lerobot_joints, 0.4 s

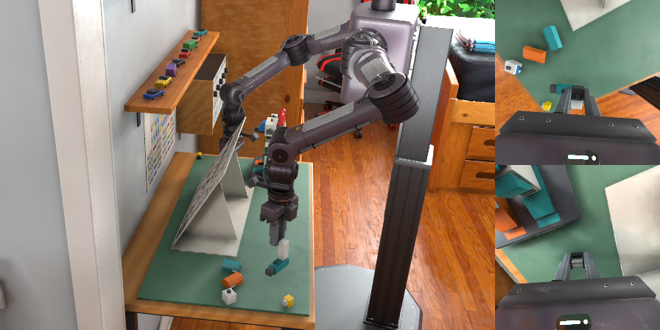R joints 68 -1 -105 48 -65 -7 145, 506 2 35, 0 -1 -100, 7 100 -1, 24. L joints 88 116 -123 115 -57 -13 66, 195 494 115, 0 0 -100, -32 -95 0, 23. Torso joints 761. Base. Camera -101 1712 954, 27 -85 -45, -94 -32 4
{"right_j1.pos": 67.9, "right_j2.pos": -1.0, "right_j3.pos": -105.5, "right_j4.pos": 48.4, "right_j5.pos": -64.5, "right_j6.pos": -6.9, "right_j7.pos": 144.9, "right_grip.pos": 22, "left_j1.pos": 88.0, "left_j2.pos": 116.3, "left_j3.pos": -123.4, "left_j4.pos": 114.9, "left_j5.pos": -57.0, "left_j6.pos": -13.2, "left_j7.pos": 65.8, "left_grip.pos": 21, "t1.pos": 760.8, "forward.pos": 0.0, "left.pos": 0.0, "turn_left.pos": 0.0}

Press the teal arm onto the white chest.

{"right_j1.pos": 75.3, "right_j2.pos": 5.5, "right_j3.pos": -103.0, "right_j4.pos": 60.5, "right_j5.pos": -70.3, "right_j6.pos": -5.9, "right_j7.pos": 143.2, "right_grip.pos": 16, "left_j1.pos": 89.8, "left_j2.pos": 106.1, "left_j3.pos": -122.0, "left_j4.pos": 129.7, "left_j5.pos": -64.2, "left_j6.pos": -19.8, "left_j7.pos": 79.2, "left_grip.pos": 16, "t1.pos": 761.9, "forward.pos": 0.0, "left.pos": 0.0, "turn_left.pos": 0.0}
